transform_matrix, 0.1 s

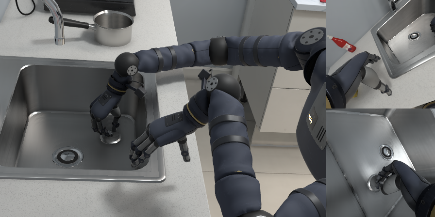R 605 -296 34, -21 -12 -97, 84 48 -24, 8, tips 15 33 124, 21 55 124, 4 57 124, -12 54 122, -27 56 110. L 491 51 245, 0 0 -100, -100 0 0, 96, tips 15 12 123, 21 -106 124, 4 -106 125, -13 -107 122, -28 -104 102. Camera 616 860 965, -12 -80 -58, -99 7 10
right matrix: -0.495 0.843 -0.208 0.605 0.869 0.481 -0.119 -0.296 0.000 -0.240 -0.971 0.034; gripper: 0.008; thumb: 0.015 0.033 0.124; index: 0.021 0.055 0.124; middle: 0.004 0.057 0.124; ring: -0.012 0.054 0.122; little: -0.027 0.056 0.110
left matrix: -0.001 -1.000 0.001 0.491 -1.000 0.001 0.001 0.051 -0.001 -0.001 -1.000 0.245; gripper: 0.096; thumb: 0.015 0.012 0.123; index: 0.021 -0.106 0.124; middle: 0.004 -0.106 0.125; ring: -0.013 -0.107 0.122; little: -0.028 -0.104 0.102

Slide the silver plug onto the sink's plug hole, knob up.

right matrix: -0.496 0.843 -0.207 0.641 0.868 0.482 -0.119 -0.269 0.000 -0.239 -0.971 0.032; gripper: 0.000; thumb: 0.016 0.040 0.122; index: 0.021 0.054 0.124; middle: 0.004 0.056 0.124; ring: -0.012 0.053 0.122; little: -0.027 0.055 0.110
left matrix: -0.001 -1.000 0.000 0.492 -1.000 0.001 0.000 0.051 0.000 0.000 -1.000 0.244
